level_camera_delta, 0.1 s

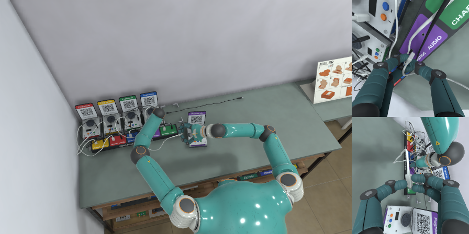R 11 1142 730, -79 55 29, -18 -64 74, 7, tips 0 -14 130, 12 10 131, -12 10 131. L -192 1311 854, -36 93 10, 62 32 -71, 0, tips 0 6 145, 12 -11 148, -12 1 144. Base. Camera 1388, -1 80 59, 100 1 0

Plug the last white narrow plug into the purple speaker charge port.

R500500500500500500493t500506496i500496498m500497499 L499500506500500500500t500487493i500516493m500505497 B500500500
